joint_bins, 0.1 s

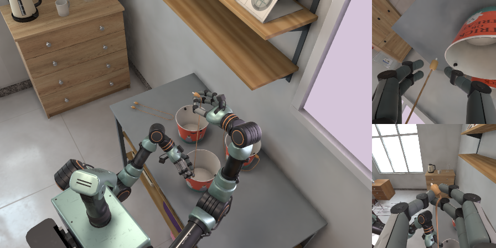R joints 84 -12 80 72 -97 74, 520 75 691, 7 98 -18, 100 -7 0, 0, tips 0 -6 144, 12 17 148, -12 -1 142. L joints 24 0 115 48 -111 -101, 518 76 224, 24 -69 -68, 70 61 -37, 37, tips 0 28 145, 12 -27 146, -12 -27 147. Torso joints 696. Base. Camera -88 -508 1576, 44 46 -77, 75 -66 4

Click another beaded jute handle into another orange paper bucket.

128 128 128 128 128 128 0 128 128 128 128 128 128 128 128 128 127 125 127 125 128 126 75 128 128 128 128 128 128 128 128 128 128 128 128 128
